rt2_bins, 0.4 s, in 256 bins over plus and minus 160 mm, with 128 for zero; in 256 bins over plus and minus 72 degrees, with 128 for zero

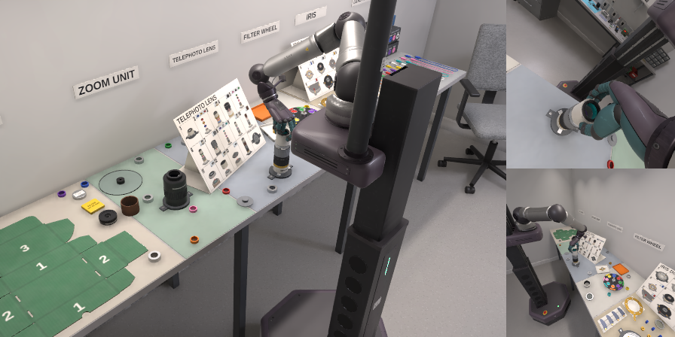R 394 -123 172, 0 -1 -100, -100 -2 0, 46, tips 16 17 124, 24 78 125, 5 77 125, -10 43 56, -22 42 51. Base. Camera -538 1065 1056, 55 -61 -57, -73 -69 3

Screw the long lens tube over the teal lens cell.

0 127 128 129 128 128 45 174 128 128 128 128 128 128 128 128 128 128 128 128 128 128 128 128 128 128
